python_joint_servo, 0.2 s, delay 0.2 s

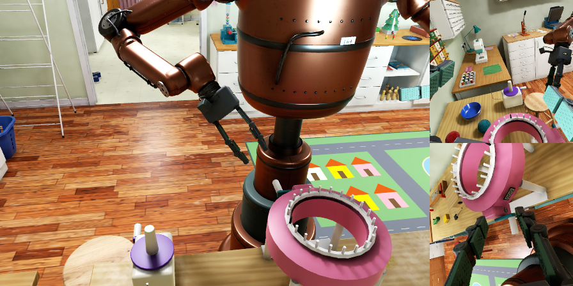R joints -26 63 -9 135 -115 38 33, 303 -196 1067, 48 56 -68, 7 -79 -61, 49. L joints 32 42 -14 110 121 -67 106, 515 50 1320, -8 -99 -14, -90 14 -41, 138. Torso joints 627. Camera 1007 -357 1557, -83 7 -55, 8 100 1
right.servo_j([-0.461, 1.096, -0.164, 2.355, -2.012, 0.662, 0.568])
right.gripper.move(0.049)
left.servo_j([0.564, 0.739, -0.239, 1.912, 2.110, -1.174, 1.842])
left.gripper.move(0.138)
torso.move(0.627)

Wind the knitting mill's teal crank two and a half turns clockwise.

right.servo_j([-0.413, 0.897, -0.367, 2.227, -2.205, 0.663, 0.532])
left.servo_j([0.564, 0.739, -0.239, 1.911, 2.111, -1.174, 1.841])
